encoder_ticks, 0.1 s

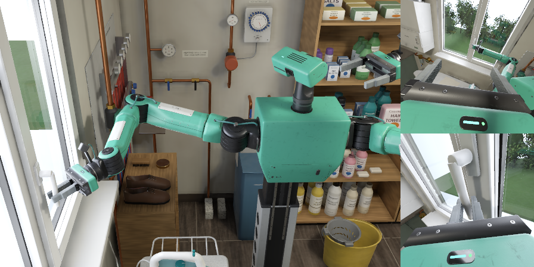R joints 67 111 -65 105 -160 45 84, 460 -826 1487, 66 -74 -14, -75 -66 -5, 18. L joints 106 34 -24 119 -76 74 36, 307 72 1799, 28 -94 -19, -96 -29 2, 110. Torso joints 891. Camera 1468 -417 2320, -85 2 -52, 3 100 0
2807,3309,1305,3247,232,2564,3003,18,3249,2434,1778,3397,1187,2890,2460,110,891

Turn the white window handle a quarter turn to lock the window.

2807,3306,1307,3243,236,2563,3004,0,3247,2434,1776,3396,1186,2890,2458,110,891
